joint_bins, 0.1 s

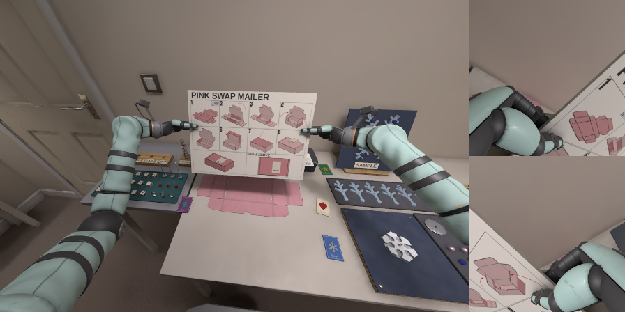R joints 53 55 -28 82 127 -52 80, 624 -174 308, -1 100 1, 87 1 -49, 0, tips 12 33 104, 18 43 105, 4 44 105. L joints 48 30 10 80 108 -90 94, 623 199 308, -1 -100 1, -87 1 49, 0, tips 12 -32 105, 19 -42 105, 3 -44 105. Torso joints 243. Base. Camera 149 9 596, 74 8 -66, 10 -99 -1

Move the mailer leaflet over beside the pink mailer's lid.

138 121 128 110 131 120 123 0 128 128 128 128 128 128 128 128 128 139 128 127 110 127 129 120 0 128 128 128 128 128 128 128 128 128 128 128 128 128
